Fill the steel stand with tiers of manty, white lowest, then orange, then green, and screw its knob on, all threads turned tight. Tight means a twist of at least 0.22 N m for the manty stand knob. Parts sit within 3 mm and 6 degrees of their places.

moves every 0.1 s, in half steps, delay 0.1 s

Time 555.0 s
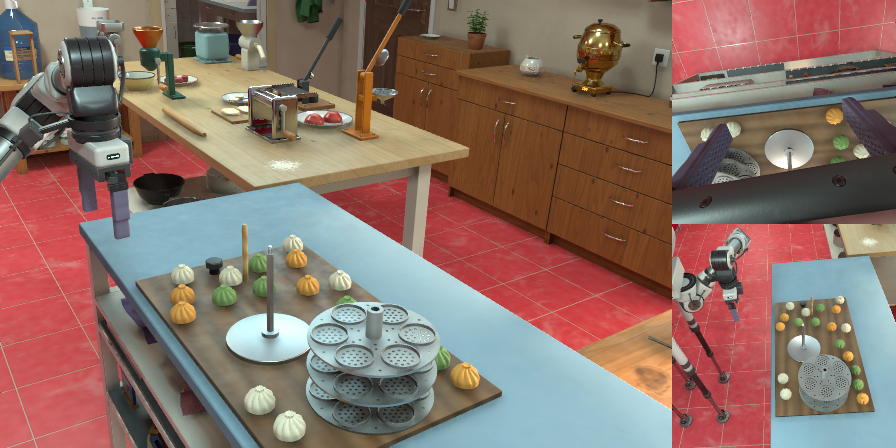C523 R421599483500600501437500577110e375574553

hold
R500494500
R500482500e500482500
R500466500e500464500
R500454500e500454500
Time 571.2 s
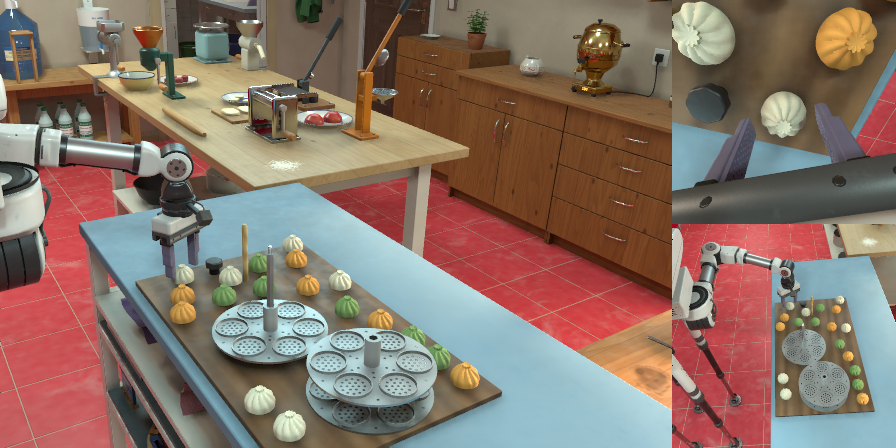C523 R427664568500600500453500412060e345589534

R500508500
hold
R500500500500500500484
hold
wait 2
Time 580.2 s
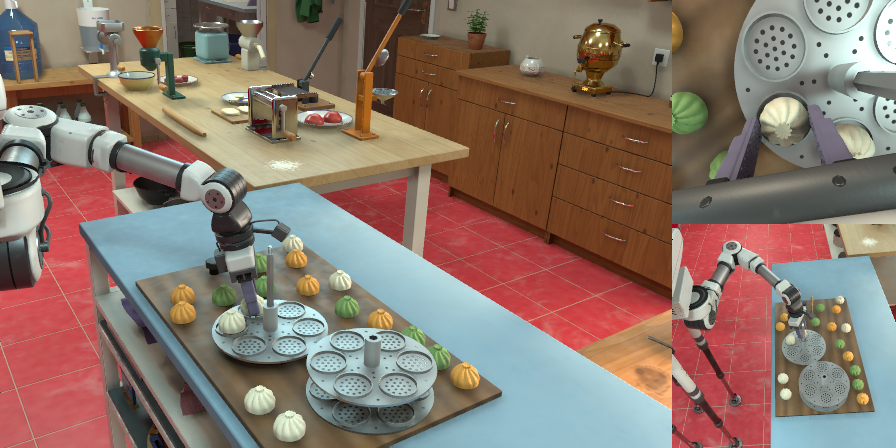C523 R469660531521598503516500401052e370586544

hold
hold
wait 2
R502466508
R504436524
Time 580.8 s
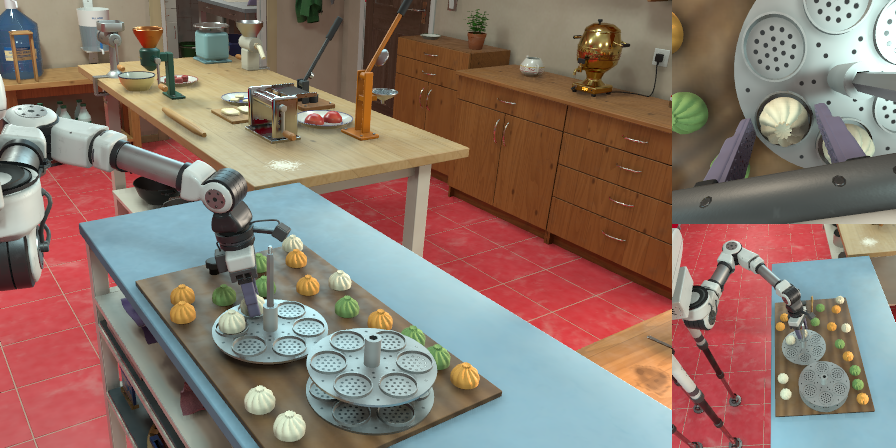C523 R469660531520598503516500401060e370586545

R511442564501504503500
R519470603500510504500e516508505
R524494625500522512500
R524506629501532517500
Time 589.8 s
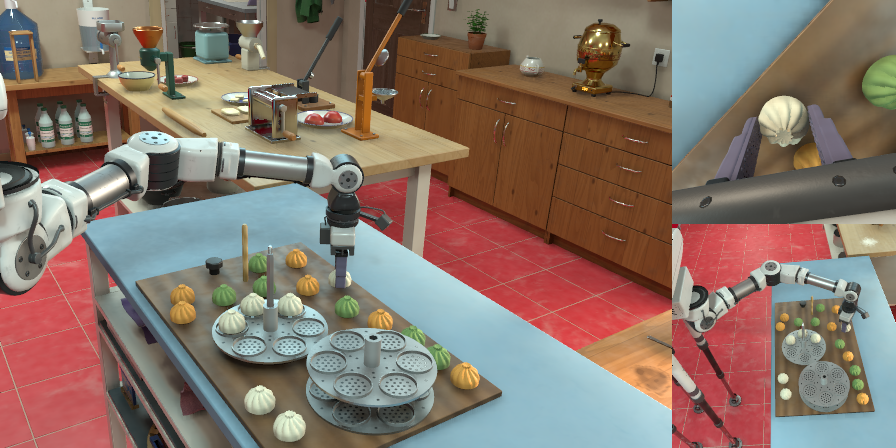C523 R509662567500600500503500400047e423596542

R471450398
R465470377
R465480370
R463486369
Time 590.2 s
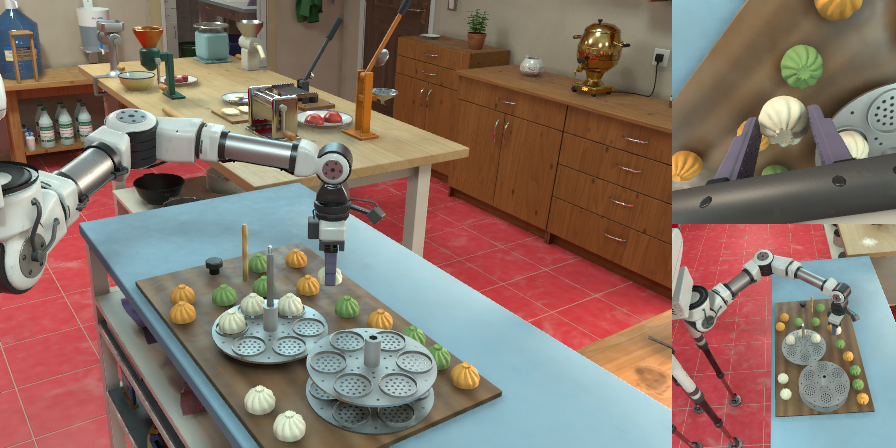C523 R503652546500600501503501400047e415586544

R464488372
R469490392
R476492418
R488496456
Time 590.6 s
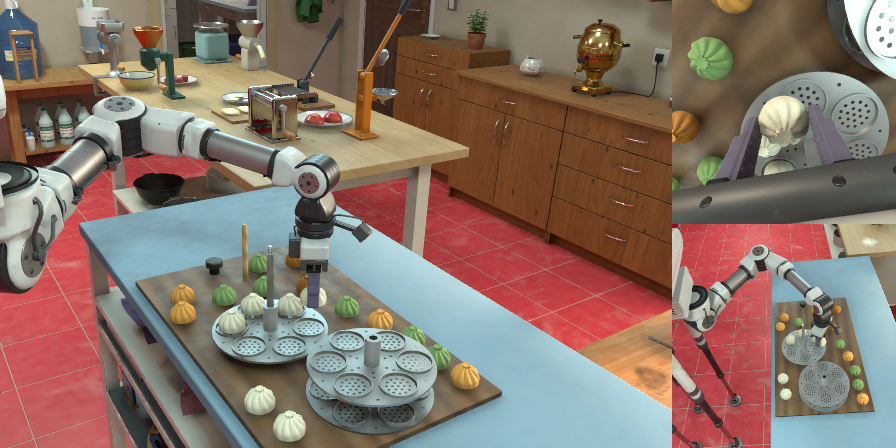C523 R496650521500600501503501400047e411581544

R495498485
hold
hold
R503526499
R503550499e506534506
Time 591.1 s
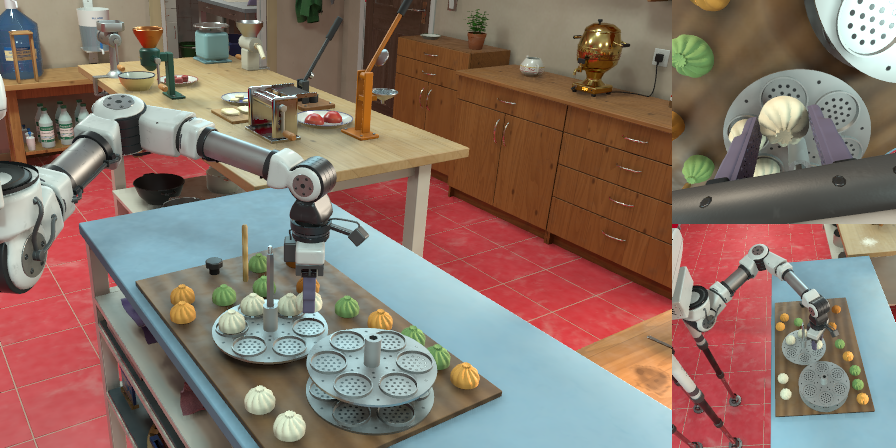C523 R495650518500600501503501400047e410580544

R501554498
R501540498498500499513
R501520498
R500508500
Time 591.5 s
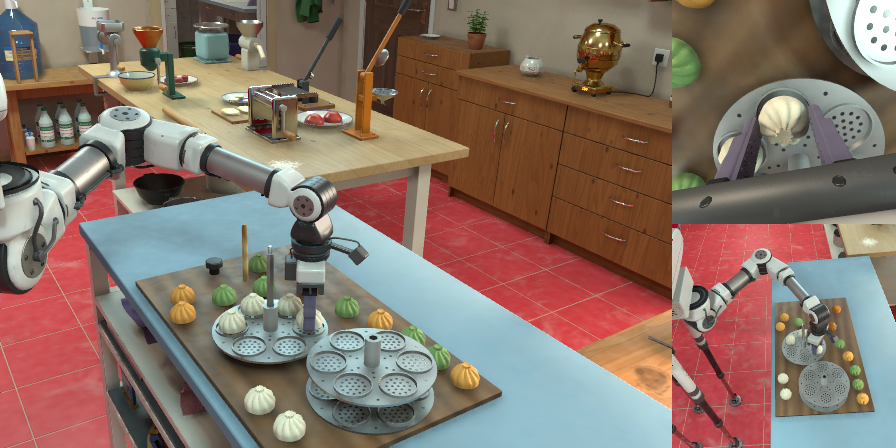C523 R496660518500600500503500400047e412586545

hold
hold
hold
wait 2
R499464494
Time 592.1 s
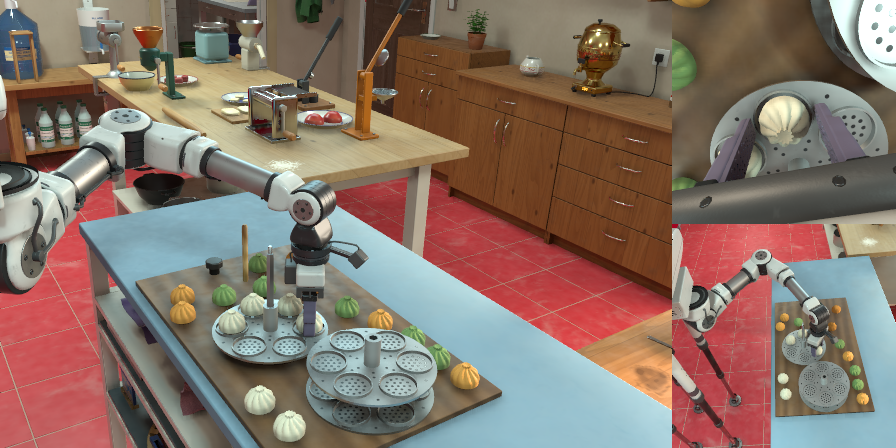C523 R496661518500600500503500400060e412587545

R499430483
R494422446
R490438408
R489468381
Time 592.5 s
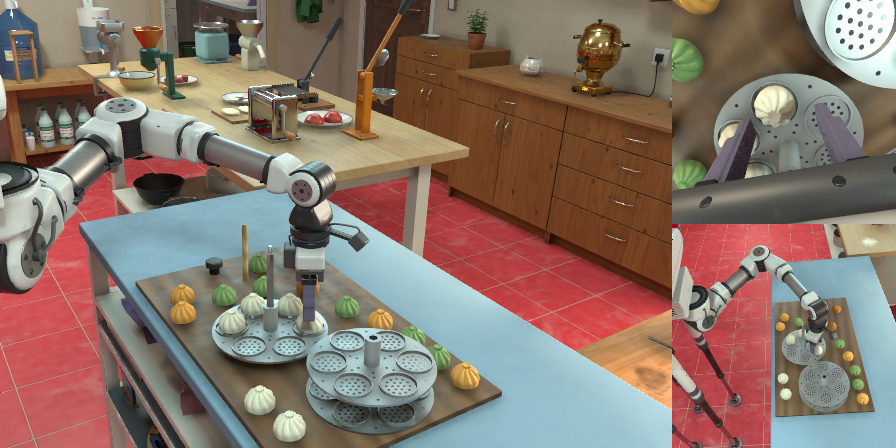C523 R495649513501600500503500400060e412581544

R489498369
R489516365
R487524365
R486526367499500502500
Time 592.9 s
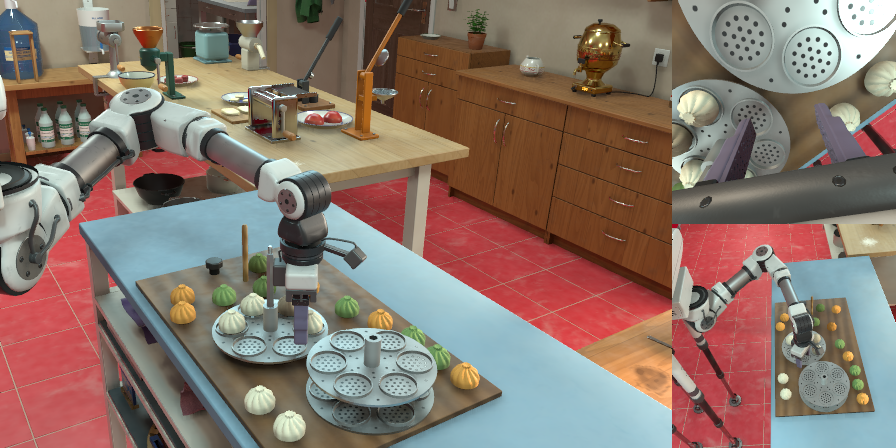C523 R494647486501600500503500400060e422576539

R487526373
R491522392
R493518419
R495510456
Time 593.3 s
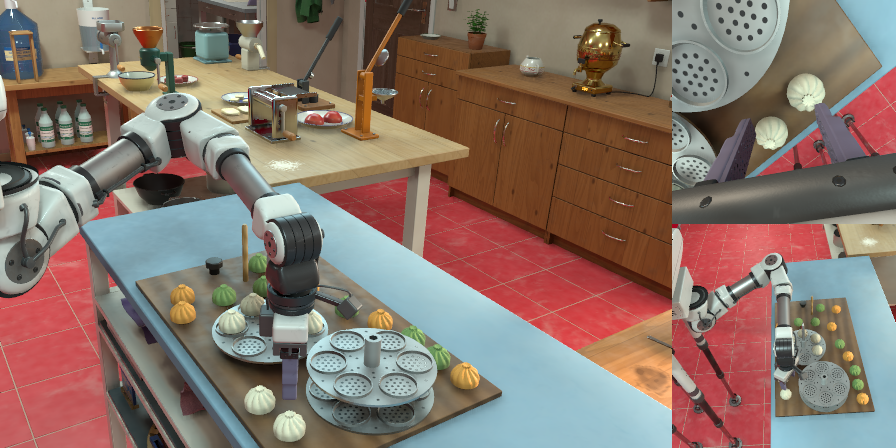C523 R492652460500600500503500400060e440576531

hold
hold
hold
R506528502
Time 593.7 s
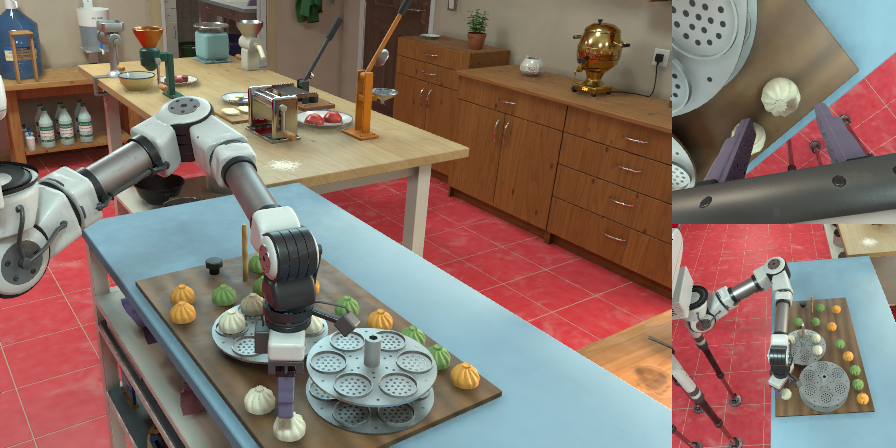C523 R491654454500600500503500400060e443576528

R509556504
R507560504
R503546502500500500484
R500526500
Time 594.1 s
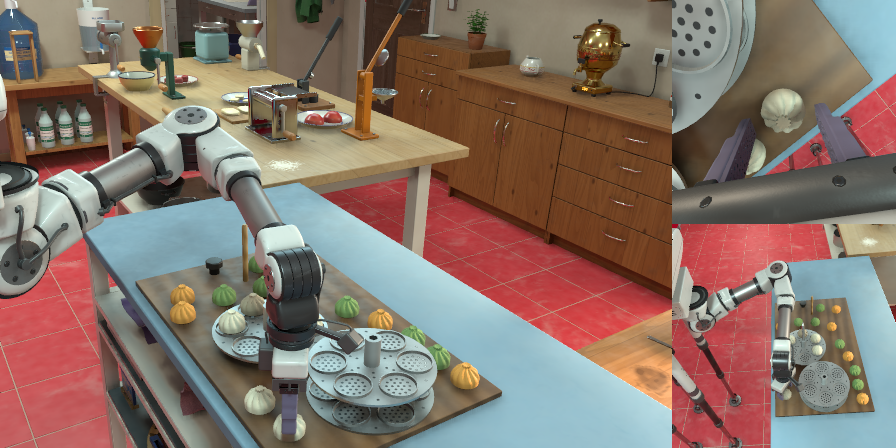C523 R492662455500600500503500400060e445581528

R500510500
hold
hold
hold
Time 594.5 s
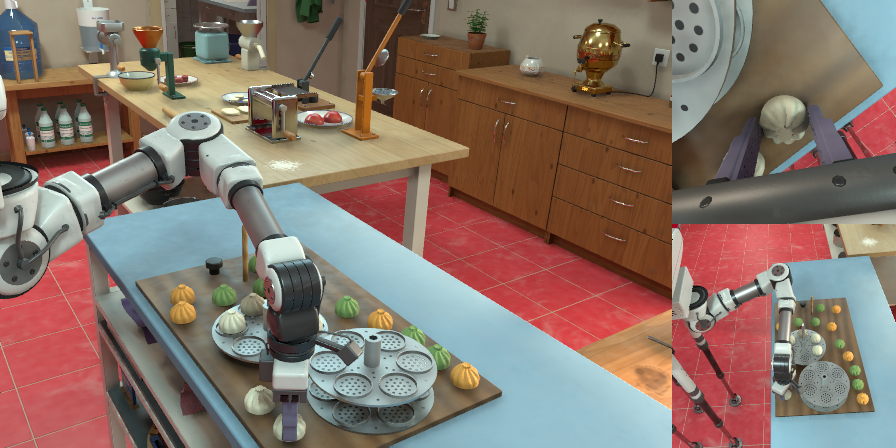C523 R492666455500600500503500400046e446583528

hold
R493466507
R483434520500498500500
R454428549500494500500
R429446578500492500500e392472554
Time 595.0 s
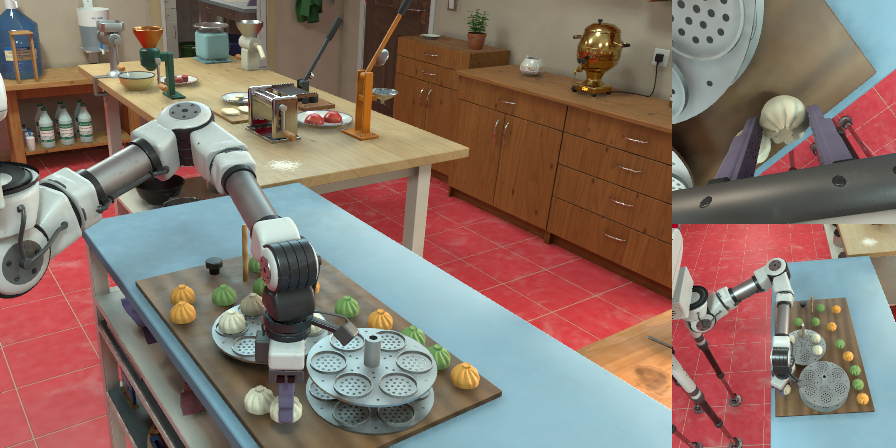C523 R490657458500600500504500400046e443579529

R423466601500492500500
R434480614500490500500
R452488626500490500500
R470494628500490500500
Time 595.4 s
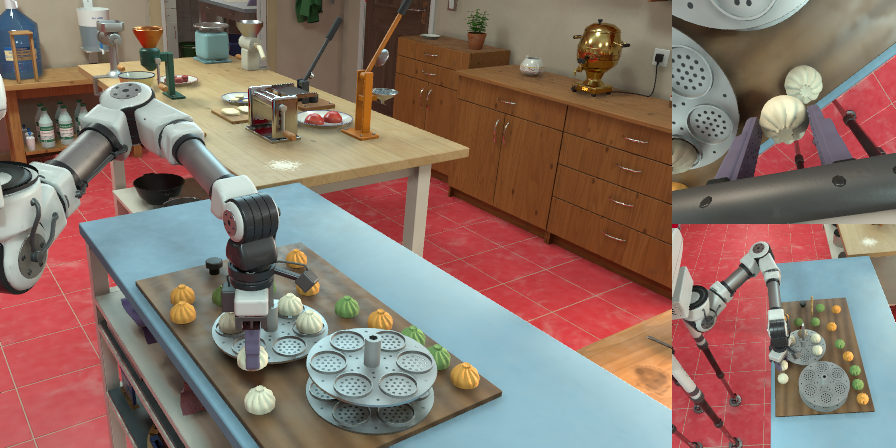C523 R474651479500600500511500401046e416574541

R483498611502492501500
R492500583502494501500
R497500546
R501500517
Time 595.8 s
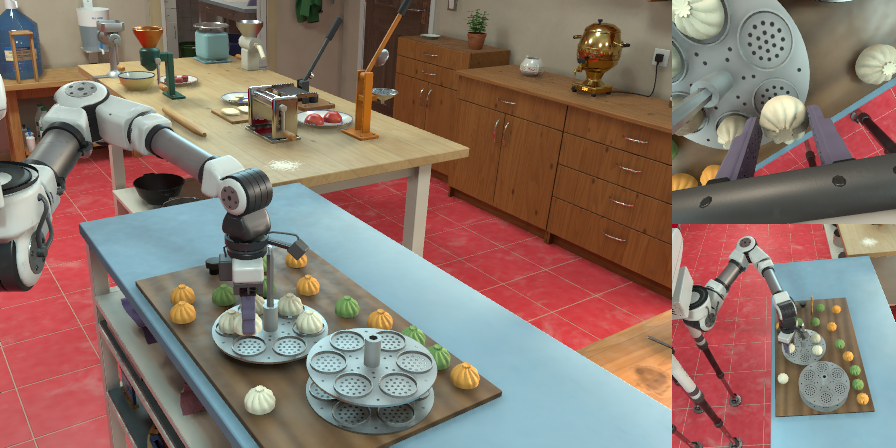C523 R471650500500600500516500401046e395575545

hold
hold
R501526498
R500548500
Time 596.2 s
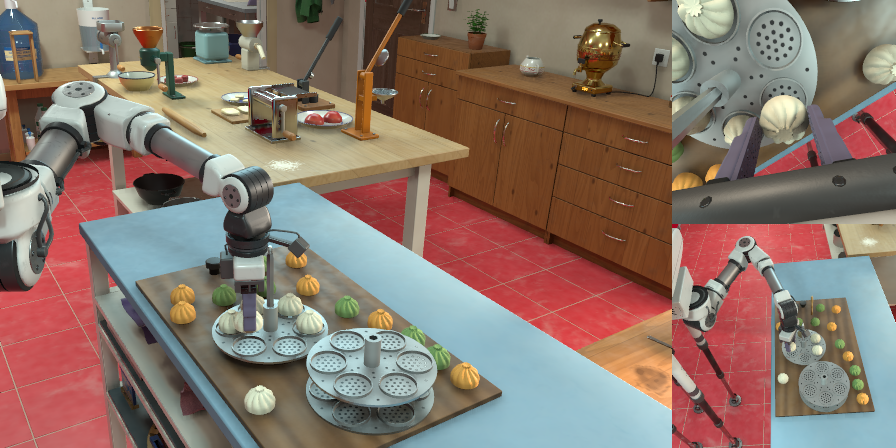C523 R471650501500600500516500401046e394575545

R500552500
R501538498500500500513
R499522497
hold
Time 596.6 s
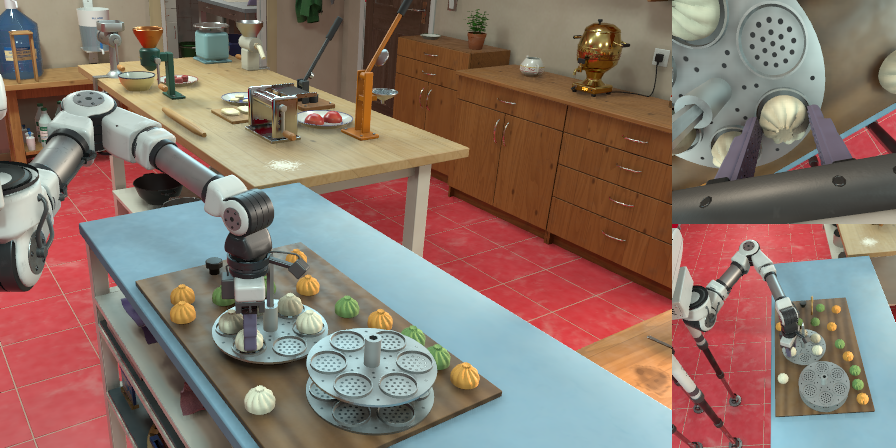C523 R471660501500600500516500401046e396579546

hold
hold
hold
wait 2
R499466494
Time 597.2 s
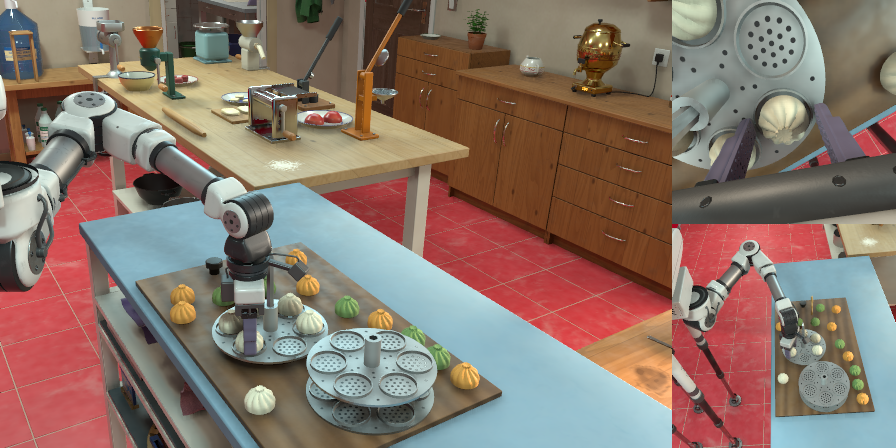C523 R471660501500600500516500401059e396580546

R497434482
R505432448500504500500
R514456412500510500500
R525492390499514502500
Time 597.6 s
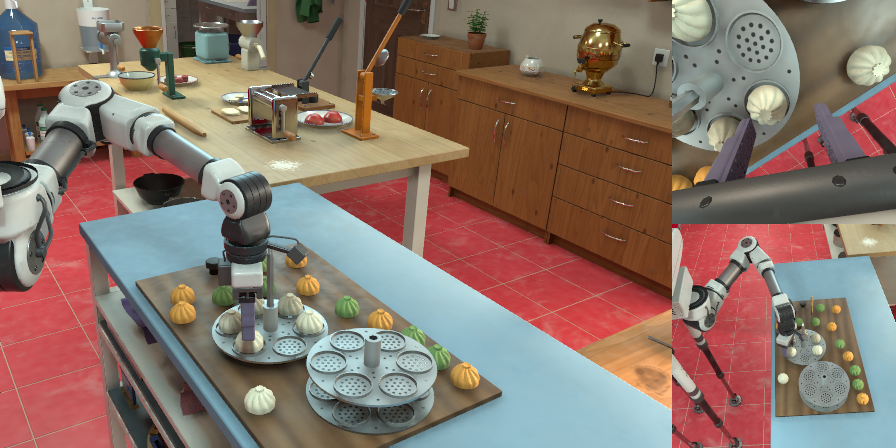C523 R472649493500600500514500401059e397575544

R529522385499514502500
R525530402500512500500
R519524426500510500500
R510512462
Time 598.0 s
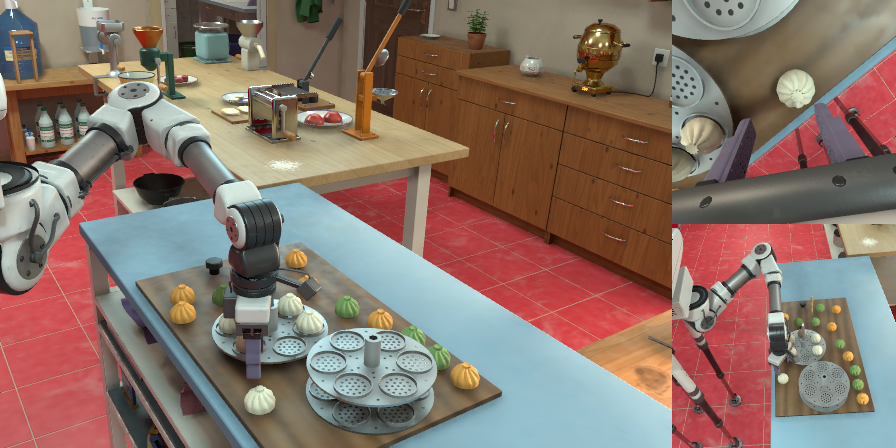C523 R477653472500600501504501400059e420573540

R504504486
hold
hold
hold
R505528503
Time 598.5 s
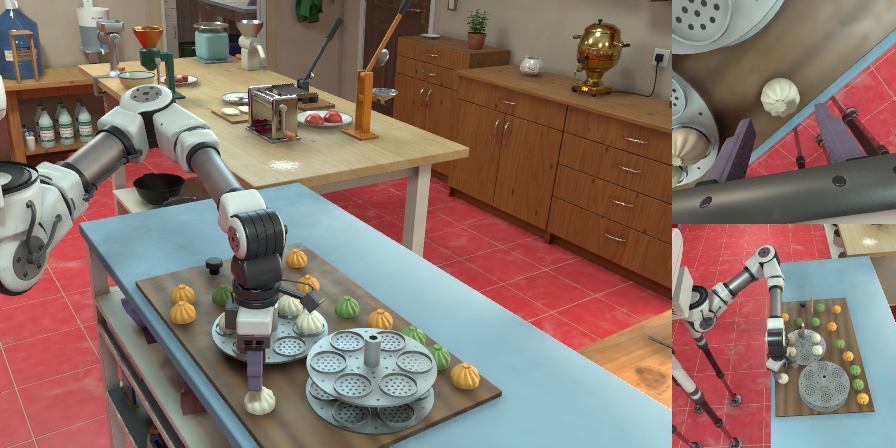C523 R478654468500600500503500400059e425574538

R508556505e512534508
R507562504
R502548501500500500485
R500526500
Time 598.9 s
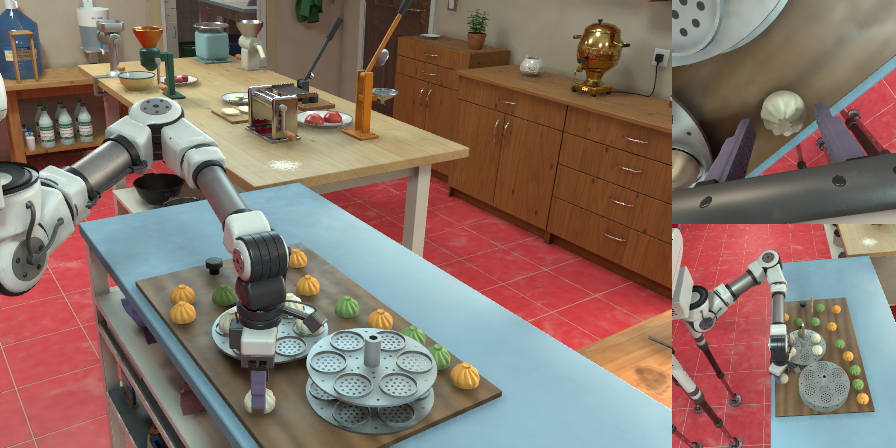C523 R480664469500600500503500400059e428580538

R500510500
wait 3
R500500500500500500497
hold
hold
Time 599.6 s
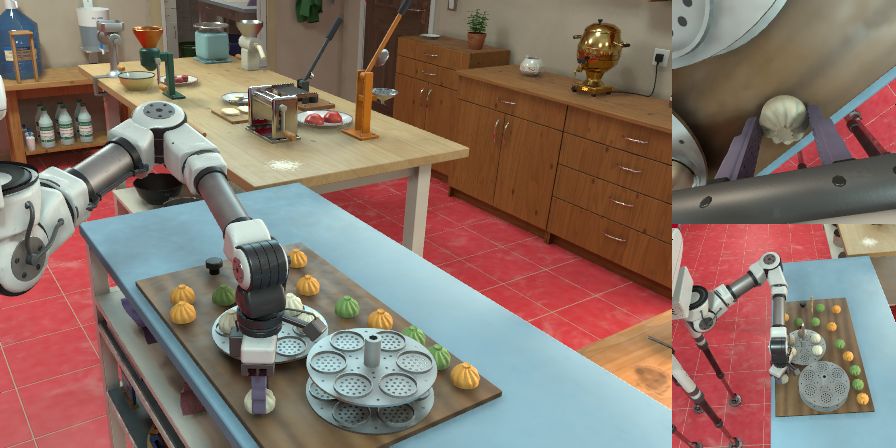C523 R480666469500600500503500400046e429581538

R503472502
R509444508
R524426525
R540424545
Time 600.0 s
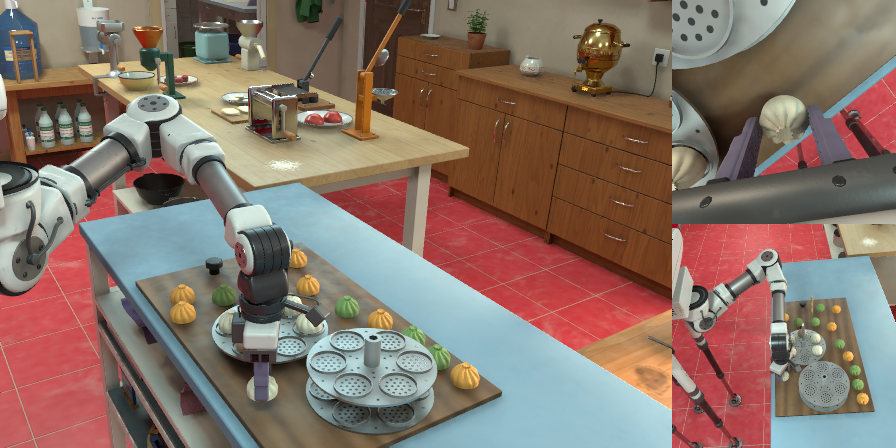C523 R481658471500600500503500400046e427578538

R547440568
R544464588
R526488600
R506504601
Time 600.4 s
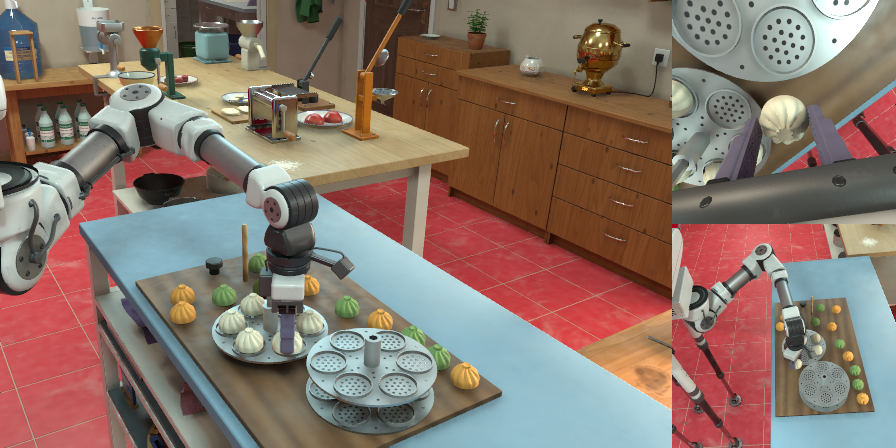C523 R490647486500600500503500400046e421574539

R493514586501500498500
R490516560
R495510530
R498502511
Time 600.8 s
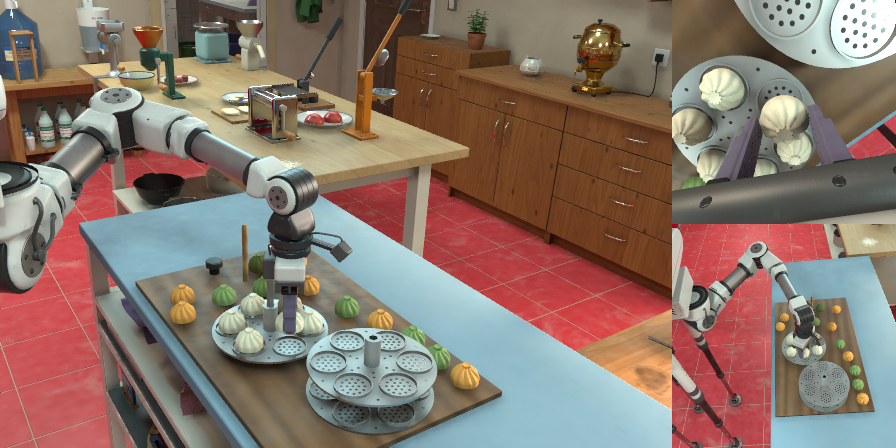C523 R488650502500600500503500400046e410577543

hold
hold
R501524498
R501546498
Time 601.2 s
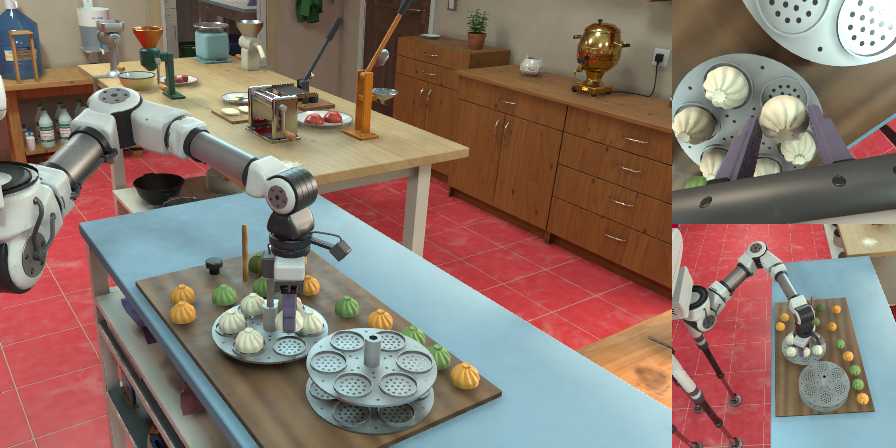C523 R488650503500600500503500400046e409577543

R501550498
R501536498500500500513
R499520497
hold
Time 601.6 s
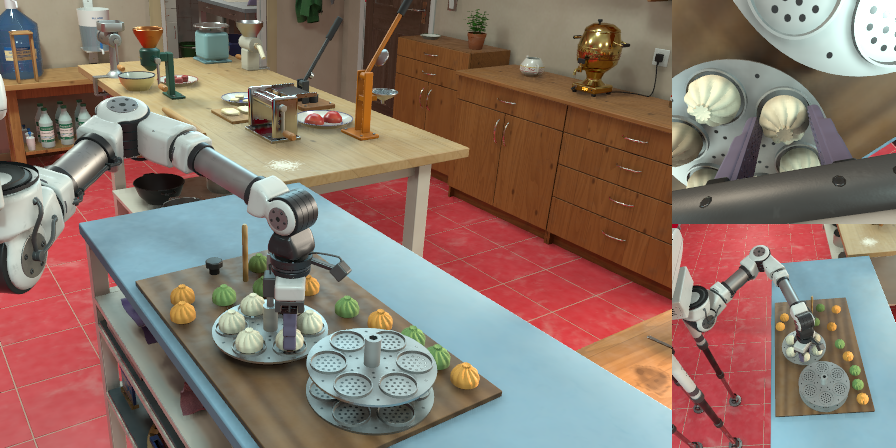C523 R488659502500600500503500400046e411581544

R500500500
hold
hold
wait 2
R508472491499498497500
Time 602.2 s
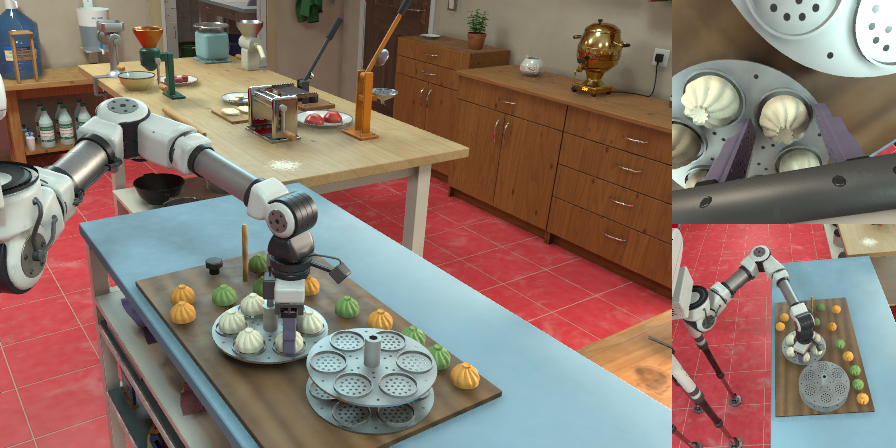C523 R488660502500600500503500400059e411582544

R517444480499494490500
R535438463503484473500e496476495
R550450451504474457500
R560468448507470448500
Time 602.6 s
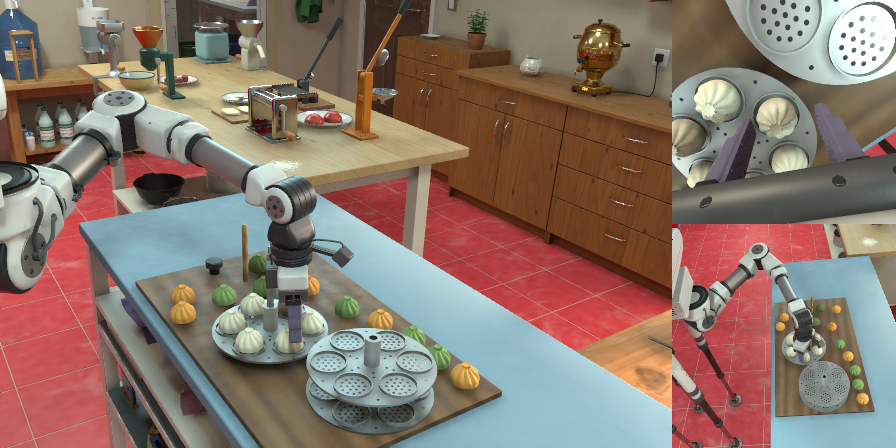C523 R492651498509600501509501400059e411578543

R559482450511468445500
R556488450514466445500
R554488454517466444500e573500476
R553486455520466446500
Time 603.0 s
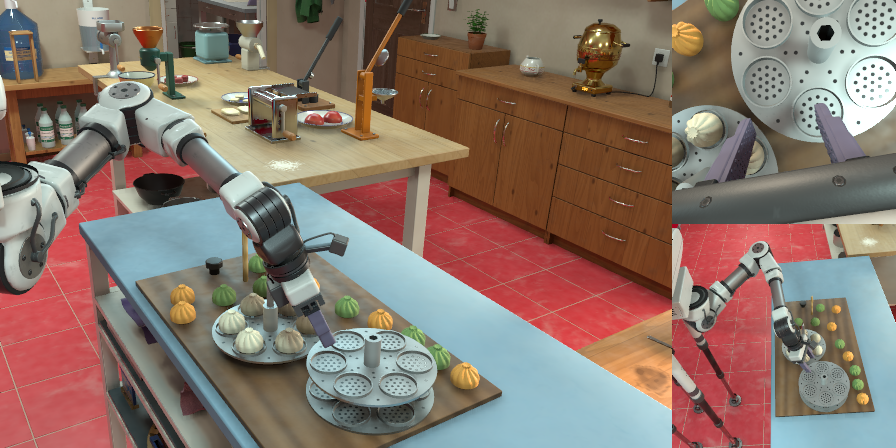C523 R505646488544588516532501405059e417574540

R550484459522468450500
R542486465522474459500
R531488475517480470500
R515492488509488482500
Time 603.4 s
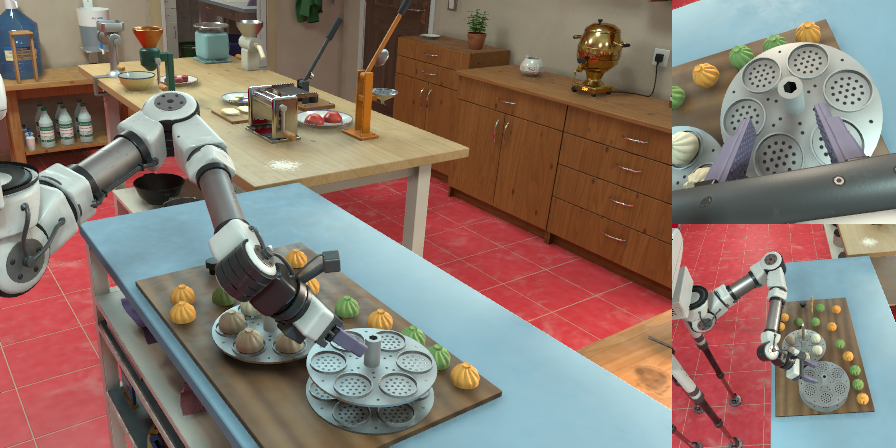C523 R515643479565564540552501414059e438576531

hold
hold
R500500500
R503502502499500502488
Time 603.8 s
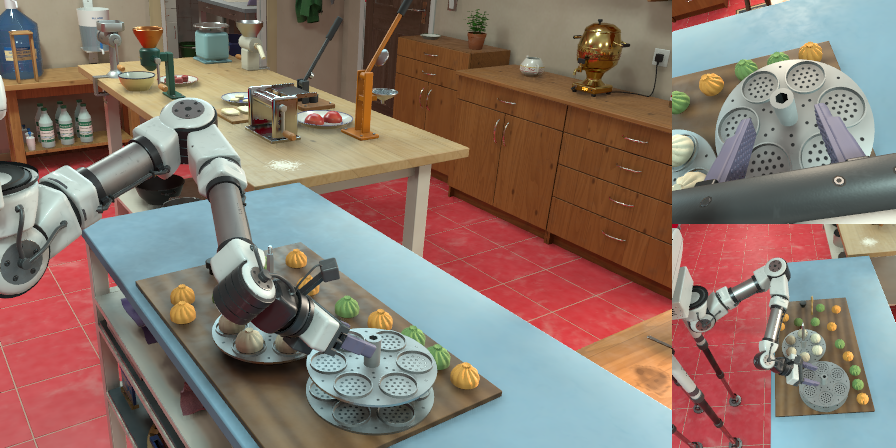C523 R517642477568557546556500417059e444577528

R519514512
R534524522
R537528524
R532526521
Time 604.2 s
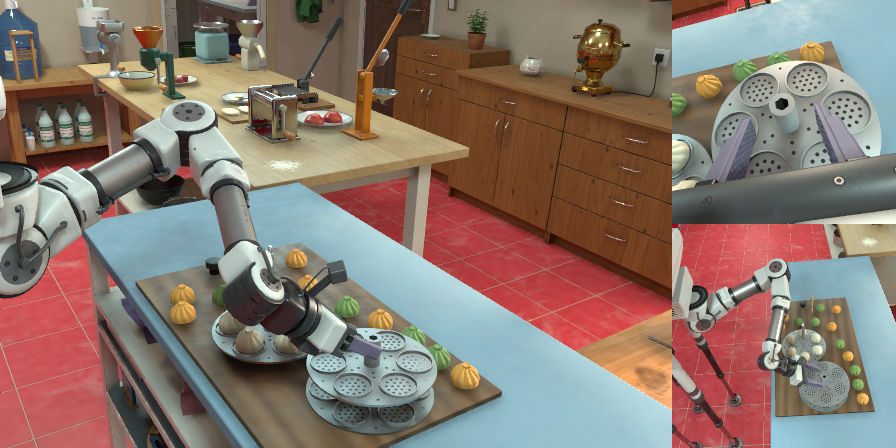C523 R520644480568558546556500417059e444579528

R524520515e503504499
R517516511e503502499
hold
R503502502
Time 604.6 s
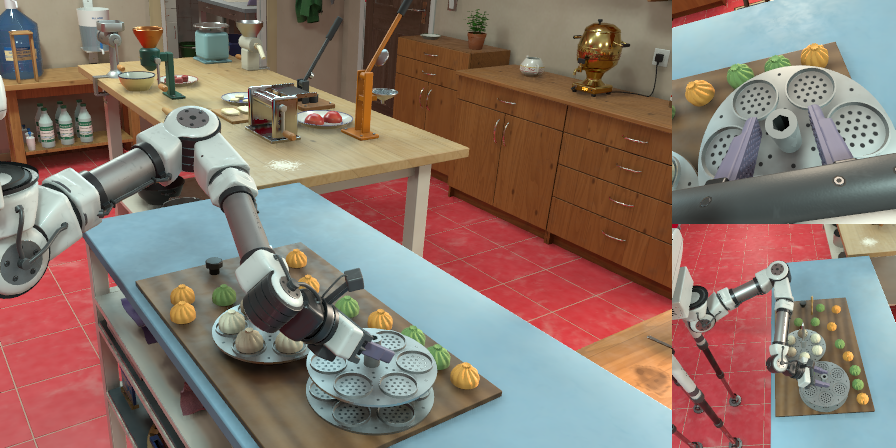C523 R526649483568558546556500417047e445581528

hold
R500500500500500500469
hold
hold
R502500501
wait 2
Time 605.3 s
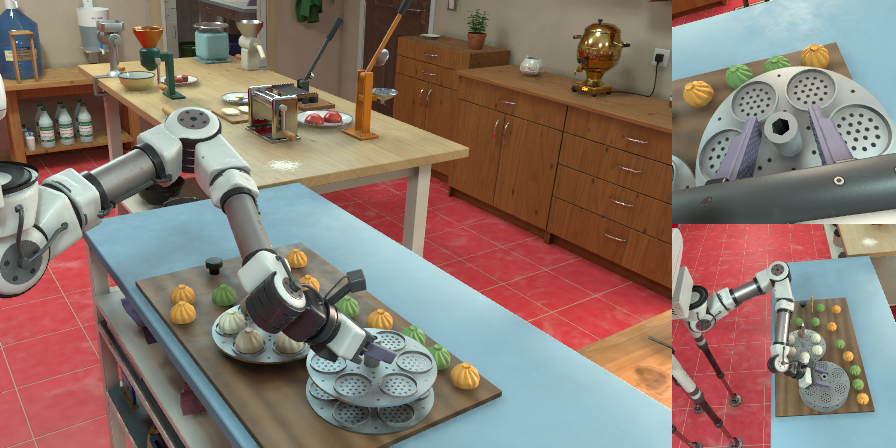C523 R526649484568558546556500417047e445581528

hold
hold
hold
hold
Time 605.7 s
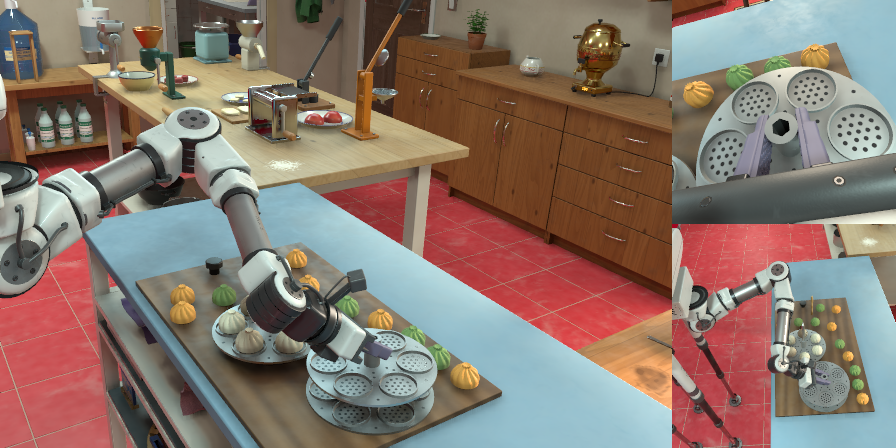C523 R526649484568558546556500417024e445581529

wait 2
R500472500500500500490
R500440500
R502404501501500498500
R500382500501502498500e466466512
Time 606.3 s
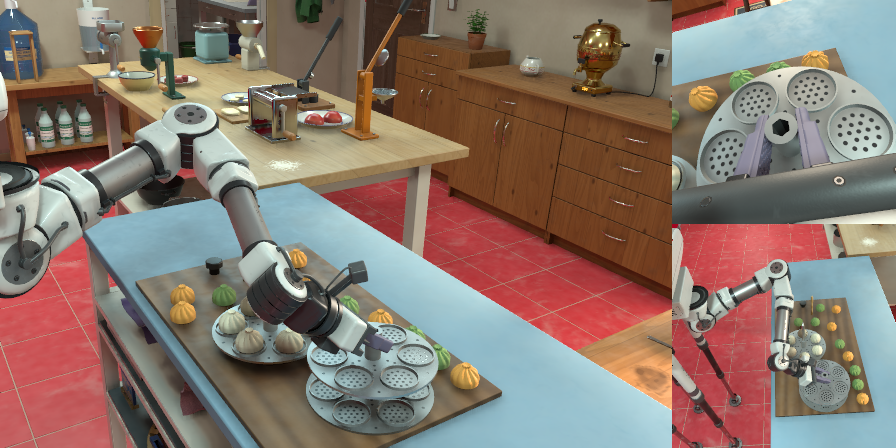C523 R526644484567558546556500417024e443578529

R494370506501506498500e451470521
R484378514501514498500e437494535
R461410532499534497500e384518561
R436446552498552499500
